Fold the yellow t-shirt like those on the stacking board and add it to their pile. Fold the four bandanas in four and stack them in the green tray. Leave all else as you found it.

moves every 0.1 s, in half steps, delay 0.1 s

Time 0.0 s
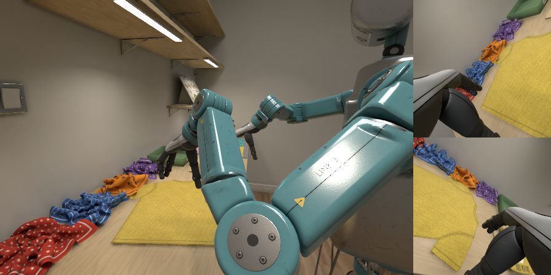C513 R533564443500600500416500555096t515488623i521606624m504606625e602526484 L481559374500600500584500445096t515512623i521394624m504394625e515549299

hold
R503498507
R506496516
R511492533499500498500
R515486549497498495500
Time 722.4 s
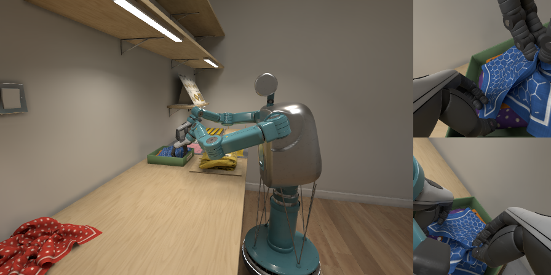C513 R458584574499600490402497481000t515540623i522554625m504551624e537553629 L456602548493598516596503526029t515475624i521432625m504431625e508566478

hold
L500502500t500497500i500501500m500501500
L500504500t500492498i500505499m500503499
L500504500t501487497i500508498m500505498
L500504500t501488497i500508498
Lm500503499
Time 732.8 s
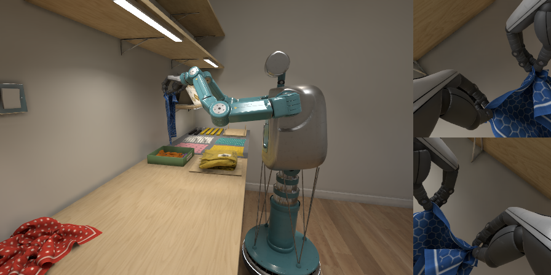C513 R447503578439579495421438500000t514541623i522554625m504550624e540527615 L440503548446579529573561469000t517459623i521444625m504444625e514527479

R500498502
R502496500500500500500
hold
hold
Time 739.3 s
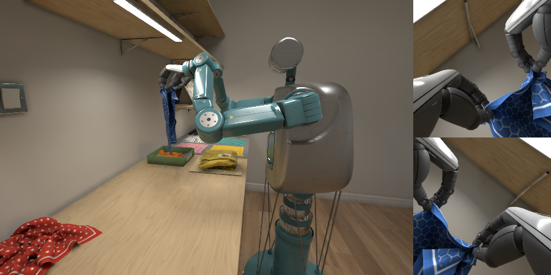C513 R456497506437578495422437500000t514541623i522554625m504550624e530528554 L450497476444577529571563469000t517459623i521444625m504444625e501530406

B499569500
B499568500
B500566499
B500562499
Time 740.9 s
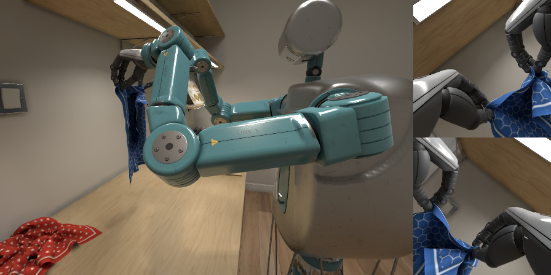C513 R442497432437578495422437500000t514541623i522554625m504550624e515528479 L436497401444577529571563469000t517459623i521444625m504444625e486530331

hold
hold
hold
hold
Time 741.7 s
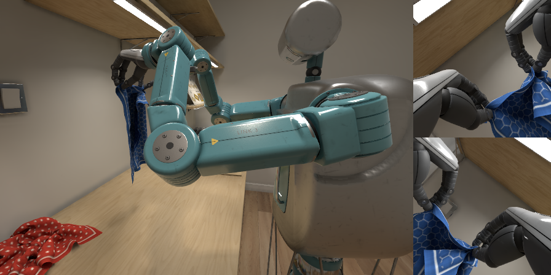C513 R442497432437578495422437500000t514541623i522554625m504550624e516528479 L436497402444577529571563469000t517459623i521444625m504444625e486530331

hold
hold
hold
hold
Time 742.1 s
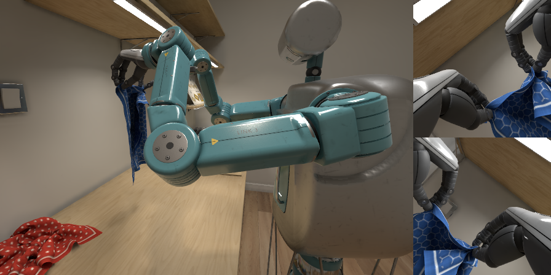C513 R442497432437578495422437500000t514541623i522554625m504550624e516528479 L436497402444577529571563469000t517459623i521444625m504444625e486530331

hold
hold
hold
hold
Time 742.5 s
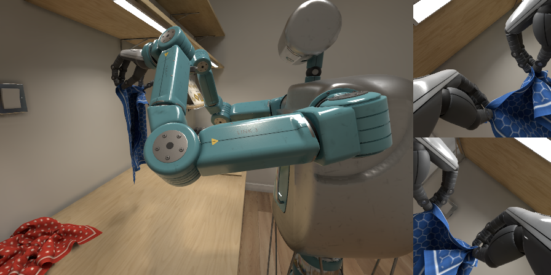C513 R442497432437578495422437500000t514541623i522554625m504550624e516528479 L436497402444577529571563469000t517459623i521444625m504444625e486530331

hold
hold
hold
R499502498500496500500 L502502499500496500500
R497506495500494500500 L503506495500494498500
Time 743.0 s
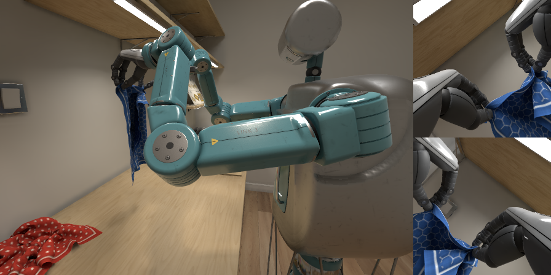C513 R442497432437578495422437500000t514541623i522554625m504550624e516528479 L436497402444577529571563469000t517459623i521444625m504444625e486530331

R493510494500488498500 L506510491500490498500
R492512490500484498500 L509514488500484498500
R489516485499480498500 L512516484500478498500
R488520483499476496500 L512520482499476496500
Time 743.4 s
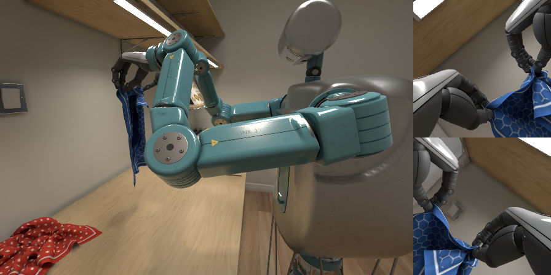C513 R441499430439578489422438493000t514541623i522554625m504550624e516529480 L437500399442578524574563476000t517459623i521444625m504444625e486531332

R484522480501474496500 L511522480499476496500
R483522477500474498500 L511522478499474496500
R483524475499474498500 L511522478499474496500
R483524475499474496500 L511524478501474496500
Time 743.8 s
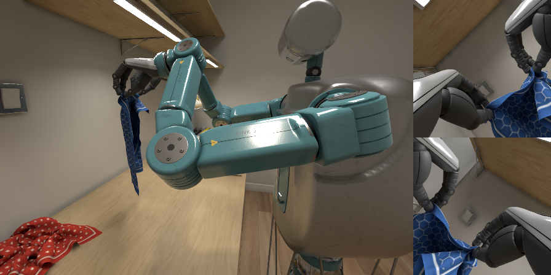C513 R437504425444580478423440478000t514541623i522554625m504550624e517532480 L440504395441580514579560490000t516459623i521444625m504444625e486532333

R481524475501476496500 L509526478501474496500
R482524473501476496500 L510524476499476494500
R482524471501476496500 L509522480501476496500e503510513
R482524471501476496500 L509520481503476497500e527562568
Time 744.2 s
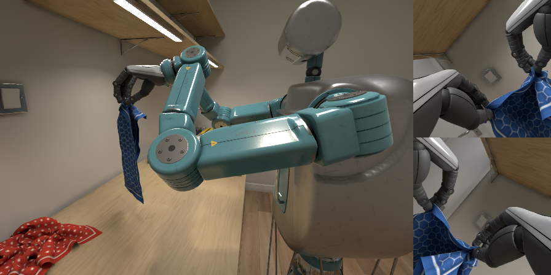C513 R434509420450581470426442466000t514541623i522554625m504550624e516533478 L441509390442581505581558503000t516459623i521444625m504444625e486533335

R481524467501474496500 L506526475501476494500e547590597
R481526467503474495500 L505532470500474492500e550578586
R481526460503476495500 L505530468501474494500e539550559
R482526457503476497500 L505528468501474496500e533538545
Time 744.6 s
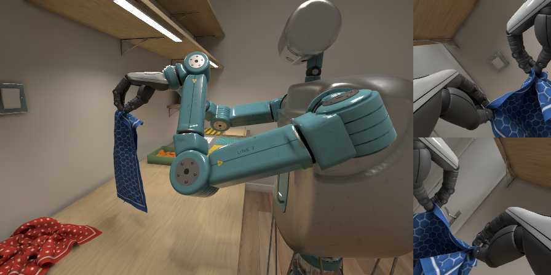C513 R430515412460584463432446451000t514541623i522553625m504550624e514531473 L443515384445584495581554520000t516459623i521444625m504444625e494546349

R482528457501476496500 L505528470501474496500e529530534
R482528457501476494500 L503528472501474494500e527524527
R483524459503478495500 L502526474501476496500e522518520
R484522463503480497500 L502522476501480496500e517516514
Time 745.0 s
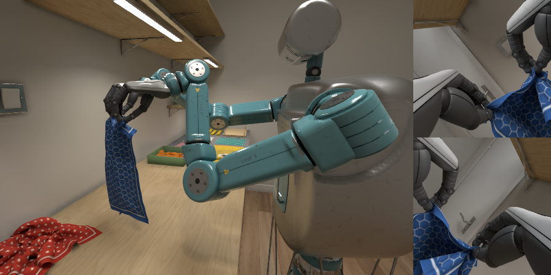C513 R427520402470586457440449439000t514541623i522553625m504550624e511528465 L444520377450586487578551536000t516459623i521444625m504444625e500553357

R488518472502486499500 L500516482500486498500e510510509
R492510482500490498500 L501512488500490498500e507506506
R496504489
hold
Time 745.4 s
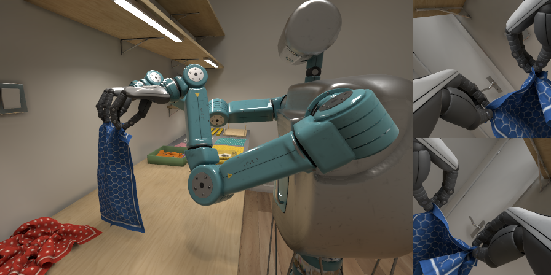C513 R425524397476587456445451433000t514541623i522553625m504550624e509524457 L445524374453587483575550543000t516459623i521444625m504444625e503556359

L500500500
hold
hold
hold
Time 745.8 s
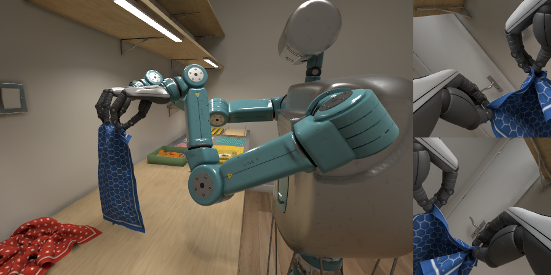C513 R425524397476587456445450433000t514541623i522553625m504550624e509523457 L445524374453587483575550543000t516459623i521444625m504444625e503556359

hold
hold
hold
hold
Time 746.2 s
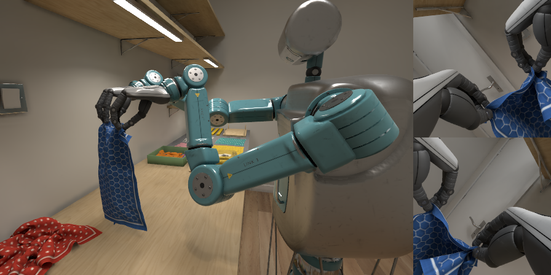C513 R425524397476587456445450433000t514541623i522553625m504550624e509523457 L445524374453587483575550543000t516459623i521444625m504444625e503556359

hold
hold
hold
hold
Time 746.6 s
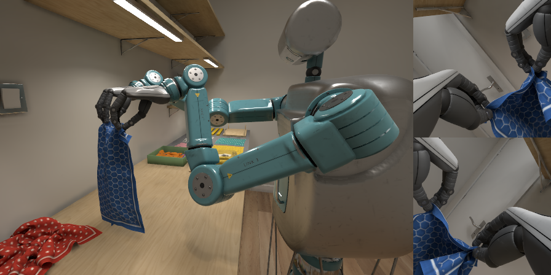C513 R425524397476587456445450433000t514541623i522553625m504550624e509523457 L445524374453587483575550543000t516459623i521444625m504444625e503556359

hold
hold
hold
hold
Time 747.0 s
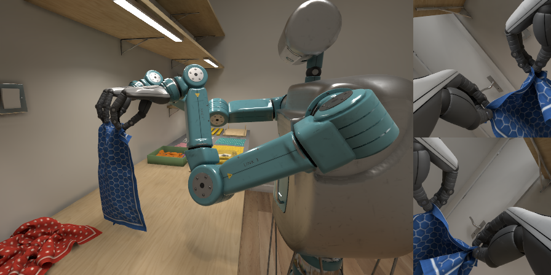C513 R425524397476587456445450433000t514541623i522553625m504550624e509523457 L445524374453587483575550543000t516459623i521444625m504444625e503556359

hold
hold
hold
hold
hold
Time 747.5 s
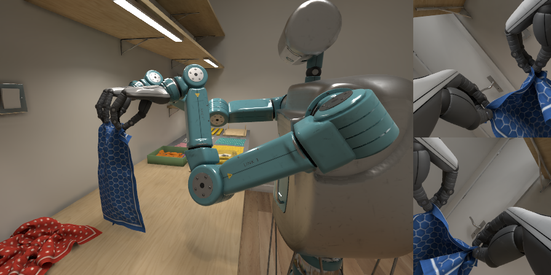C513 R425524397476587456445450433000t514541623i522553625m504550624e509523457 L445524374453587483575550543000t516459623i521444625m504444625e503556359

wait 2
R500502500 L500500500498502500500
L500502500499506498500
R501504502 L502504500497510497500
R503506505502500500500e501502513 L503506503493514496500e497506487
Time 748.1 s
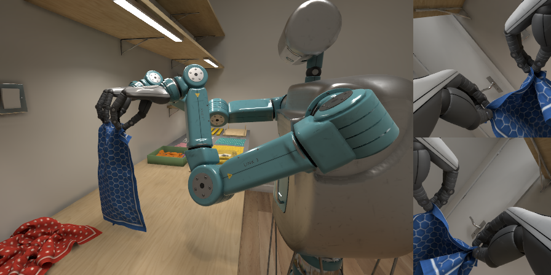C513 R425524397476587456445451433000t514541623i522553625m504550624e509523457 L445524374453587483576549542000t516459623i521444625m504444625e503556359

R508510508 L507510506491518496500
R512510509 L510512509489520493500
R514514511500500498500 L514514511489520493500
R515514514 L517514514489522493500
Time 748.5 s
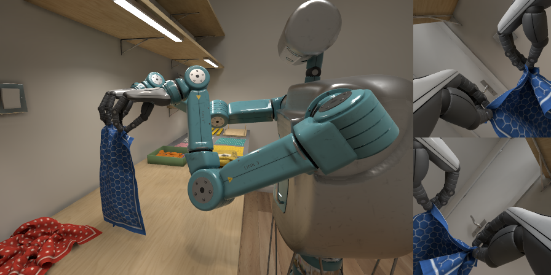C513 R426526398476587457445451432000t514541623i522553625m504550624e510526460 L446526375454587483582549529000t516459623i521444625m504444625e503558356

R519516517 L519514515489522493500
R521516517502500499500 L521516517489522493500
R527520523 L525518523491520494500e518514510
R532520528503500497500 L532520528494518492500e527518523
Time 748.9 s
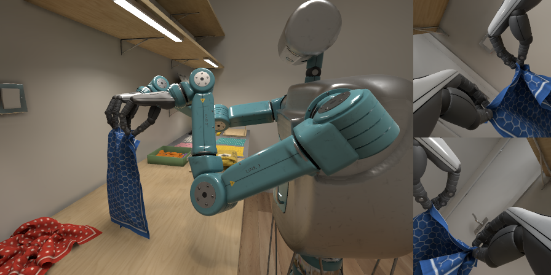C513 R430529402477587457445452432000t514541623i522553625m504550624e511530465 L450529378455588483588547512000t516459623i521444625m504444625e504560355

R538522532 L537522534494516492500e532518528
R538522532 L537522534493514494500e533518526
R536524531501500496500 L536524531495512495500e532518522
R534526531503498495500 L536526531495510495500e531520518
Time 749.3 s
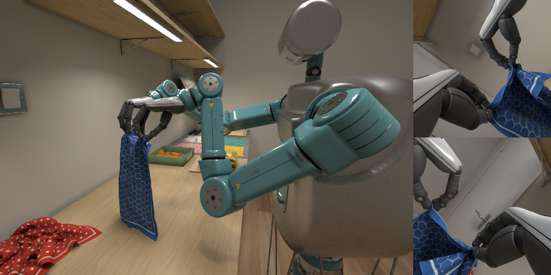C513 R436533407478588459444454431000t514541623i522553625m504550624e516537473 L456533383457589484590543500000t516459623i521444625m504444625e511564360

R534530529 L534530529
R532534528503500497500 L533534526500502498500
R529536525503500497500 L531536526
R527538523503500497500 L529538525502500499500
